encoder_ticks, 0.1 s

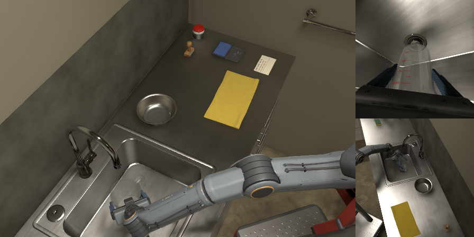R joints -82 73 53 -55 57 109, 328 792 847, 71 7 -71, -10 99 0, 115. Torso joints 686. Camera -323 758 2158, 59 -17 -79, -29 -96 -2
1114,2877,2648,1418,2694,3289,115,686

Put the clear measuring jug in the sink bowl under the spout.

1112,2916,2614,1414,2694,3304,105,686
